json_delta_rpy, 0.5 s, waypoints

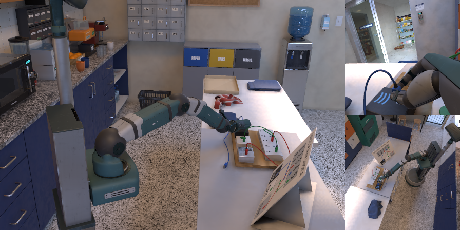R 864 300 86, 47 70 -55, 88 -44 19, 1, tips 18 35 124, 17 58 125, 6 46 62. Base. Camera -195 -1120 855, 38 84 -38, 91 -40 1

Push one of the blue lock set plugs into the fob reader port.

{"arm": {"position": {"x": -2.4, "y": 0.2, "z": -11.6}, "rotation": {"roll": -0.2, "pitch": 0.5, "yaw": 0.0}, "grip": 0.01, "thumb": {"thumb_x": 2.1, "thumb_y": 31.2, "thumb_z": -14.1}, "index": {"index_x": 5.4, "index_y": -29.8, "index_z": -15.6}, "middle": {"middle_x": 0.0, "middle_y": 0.0, "middle_z": -0.1}}, "base": {"forward": -0.1, "left": 0.0, "turn_left": 0.0}}
